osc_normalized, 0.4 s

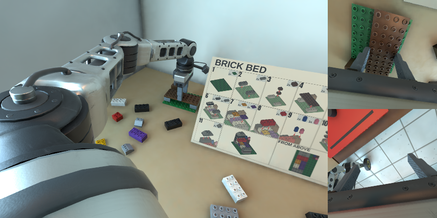R 377 -531 184, 0 0 -100, 0 -100 0, 110. L 509 510 47, 1 0 -100, -88 -48 -1, 57. Base. Head 54 40. Camera 87 67 470, 44 62 -65, 81 -58 0

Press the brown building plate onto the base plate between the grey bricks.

[0.000, 0.000, 0.000, 0.000, 0.000, 0.000, -1.00, 0.002, -0.001, 0.016, 0.000, 0.008, 0.001, 0.15, 0.000, 0.000, 0.000, 0.000, 0.000]
